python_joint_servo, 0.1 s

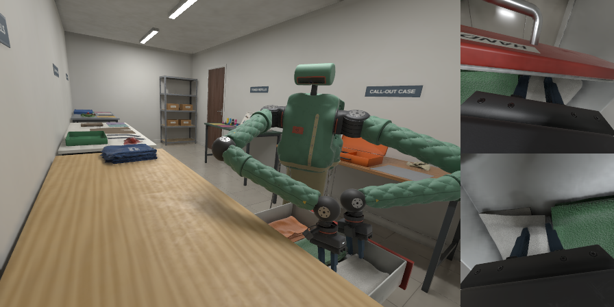R joints 76 9 -101 88 71 -66 -68, 720 230 716, 10 18 -98, -46 -86 -21, 33. L joints 66 62 -96 125 54 -85 42, 579 319 715, 11 21 -97, 45 86 24, 30. Torso joints 632. Base. Camera 1466 208 1264, -86 -45 -24, -48 88 6
right.servo_j([1.331, 0.149, -1.760, 1.543, 1.237, -1.149, -1.179])
right.gripper.move(0.033)
left.servo_j([1.160, 1.079, -1.669, 2.189, 0.941, -1.477, 0.725])
left.gripper.move(0.030)
torso.move(0.632)
base.move(0.000, 0.000, 0.000)

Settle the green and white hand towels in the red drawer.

right.servo_j([1.318, 0.146, -1.769, 1.531, 1.227, -1.136, -1.183])
left.servo_j([1.143, 1.071, -1.675, 2.173, 0.922, -1.462, 0.727])
